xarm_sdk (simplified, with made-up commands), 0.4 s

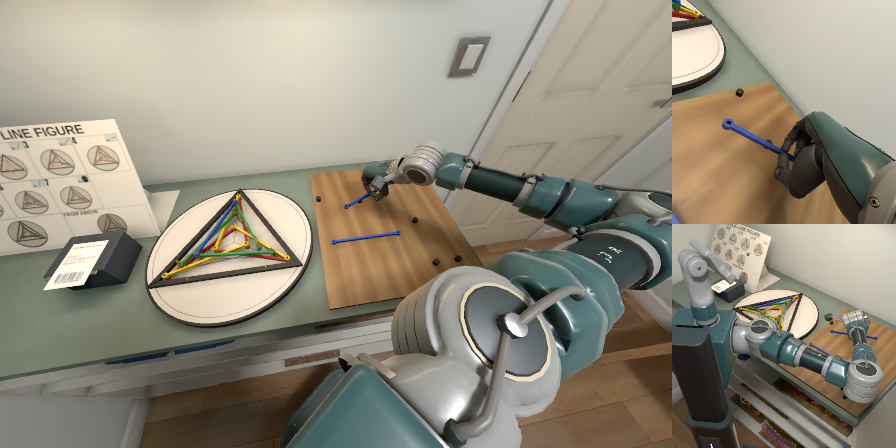R 377 -475 53, 11 -1 -99, 97 -23 11, 0, tips 18 37 106, 19 53 108, 7 43 66, -9 40 59, -20 38 54. Base. Head -45 51. Camera 104 -59 519, 44 -44 -78, -71 -71 0
arm.set_servo_cartesian([376.6, -475.4, 52.9, 173.5, -0.8, 76.7])
arm.set_gripper_position(0)
arm.move_thumb(17.6, 36.6, 105.8)
arm.move_index(18.9, 53.4, 107.9)
arm.move_middle(6.8, 43.3, 65.8)
arm.move_ring(-9.3, 39.7, 58.6)
arm.move_little(-20.2, 37.9, 54.1)
base.move(0.0, 0.0, 0.0)
head.move(-44.9, 51.1)

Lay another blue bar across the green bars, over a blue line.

arm.set_servo_cartesian([402.3, -417.8, 57.9, 173.6, -0.7, 94.4])
arm.move_thumb(20.3, 52.6, 95.2)
arm.move_index(22.7, 38.4, 96.2)
arm.move_middle(6.7, 43.3, 65.7)
arm.move_ring(-9.5, 39.9, 58.1)
arm.move_little(-19.6, 37.8, 54.3)
base.move(-0.1, 0.1, 0.0)
head.move(-44.8, 51.1)
